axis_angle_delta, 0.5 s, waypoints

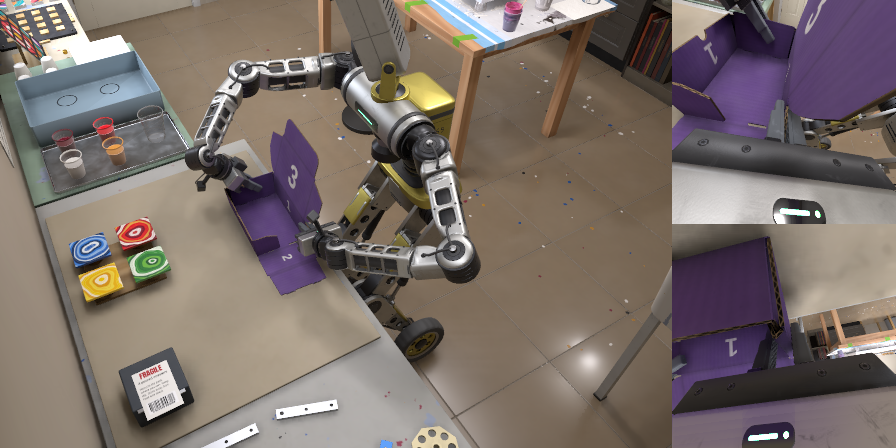R 405 -112 58, -67 0 -75, 1 -100 -1, 20. L 351 100 56, 1 -92 -39, -100 1 -3, 3. Base. Camera 783 1088 1196, -33 -61 -72, -88 47 0

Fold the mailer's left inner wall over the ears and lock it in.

right position: -0.5 0.0 -0.1; rotation: -0.77 -0.09 0.63 0.4; gripper: 0.8
left position: 0.1 0.0 -0.1; rotation: 0.04 0.29 0.95 0.7; gripper: 0.0
base: 0.0 0.0 0.0
